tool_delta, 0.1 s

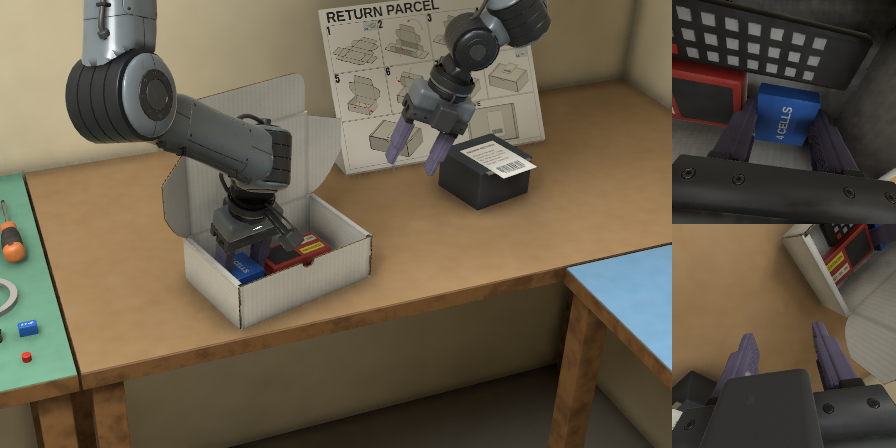R 132 757 1418, -37 93 -3, -92 -37 -14, 57. L -130 891 1311, -15 97 21, -80 0 -60, 51. Base. Camera 917, 1 53 85, 100 -2 0

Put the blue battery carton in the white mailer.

R500500500 L500501505500500500490
